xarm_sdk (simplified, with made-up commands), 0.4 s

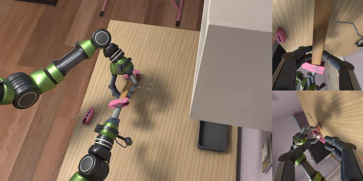R 573 -60 192, 69 55 -47, -52 -8 -85, 36, tips 0 -27 146, 12 26 147, -12 26 147. L 674 23 129, -33 -48 -81, 68 -72 15, 22, tips 0 19 144, 12 -20 146, -12 -20 146. Base. Camera 206 -619 1308, 36 44 -82, 76 -65 -1
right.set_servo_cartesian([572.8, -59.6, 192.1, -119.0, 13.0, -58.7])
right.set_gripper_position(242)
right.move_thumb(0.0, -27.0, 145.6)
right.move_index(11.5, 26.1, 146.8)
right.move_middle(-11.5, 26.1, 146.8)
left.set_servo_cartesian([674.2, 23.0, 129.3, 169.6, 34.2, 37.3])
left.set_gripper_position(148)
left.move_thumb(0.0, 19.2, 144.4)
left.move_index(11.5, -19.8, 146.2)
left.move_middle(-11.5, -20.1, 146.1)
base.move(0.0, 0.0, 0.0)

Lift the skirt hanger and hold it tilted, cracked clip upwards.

right.set_servo_cartesian([604.1, -32.9, 170.2, -119.0, 11.4, -57.5])
right.set_gripper_position(147)
right.move_thumb(0.0, -18.1, 143.4)
right.move_index(11.5, 18.9, 145.2)
right.move_middle(-11.5, 18.9, 145.2)
left.set_servo_cartesian([674.2, 23.0, 129.4, 169.6, 34.2, 37.3])
left.set_gripper_position(49)
left.move_thumb(0.0, -2.3, 135.0)
left.move_index(11.5, 0.2, 139.2)
left.move_middle(-11.5, -2.2, 139.1)
base.move(0.0, 0.3, 0.0)
